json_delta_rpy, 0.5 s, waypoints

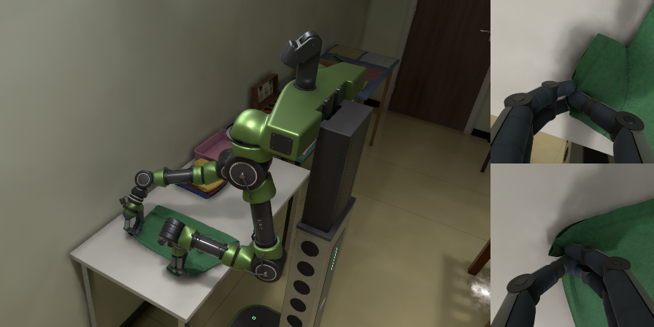R 609 160 32, 0 2 -100, -14 -99 -2, 0, tips 0 -2 143, 12 1 146, -12 -1 145. L 321 231 44, -7 9 -99, 25 -96 -10, 0, tips 0 4 140, 12 -5 144, -12 -6 144. Base. Camera -401 1190 1328, 38 -74 -55, -86 -50 8

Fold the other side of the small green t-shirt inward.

{"right": {"position": {"x": 0.9, "y": -9.7, "z": 12.8}, "rotation": {"roll": 5.0, "pitch": 0.0, "yaw": 0.6}, "thumb": {"thumb_x": 0.0, "thumb_y": 18.5, "thumb_z": -11.1}, "index": {"index_x": 0.0, "index_y": -17.0, "index_z": -9.6}, "middle": {"middle_x": 0.0, "middle_y": -15.5, "middle_z": -9.0}}, "left": {"position": {"x": -0.3, "y": -29.9, "z": 46.6}, "rotation": {"roll": 5.9, "pitch": 1.5, "yaw": 4.7}, "thumb": {"thumb_x": 0.0, "thumb_y": -11.8, "thumb_z": -6.2}, "index": {"index_x": 0.0, "index_y": 10.1, "index_z": -4.6}, "middle": {"middle_x": 0.0, "middle_y": 10.4, "middle_z": -4.5}}, "base": {"forward": 0.0, "left": 0.1, "turn_left": 0.0}}
